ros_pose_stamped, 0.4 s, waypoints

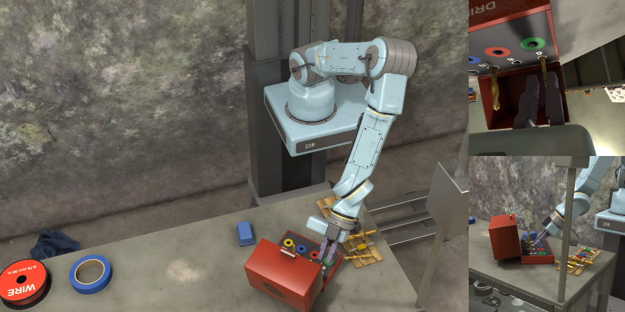R 592 -152 76, 43 -48 -76, 75 66 1, 11. Camera 1367 -521 1250, -71 14 -69, 25 96 -7
pose: {position: {x: 0.5916, y: -0.1515, z: 0.0757}, orientation: {x: 0.389, y: 0.854, z: -0.140, w: 0.315}}
gripper: {position: 0.0110}

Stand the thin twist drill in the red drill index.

pose: {position: {x: 0.5786, y: -0.1203, z: 0.0952}, orientation: {x: 0.513, y: 0.837, z: -0.045, w: 0.186}}
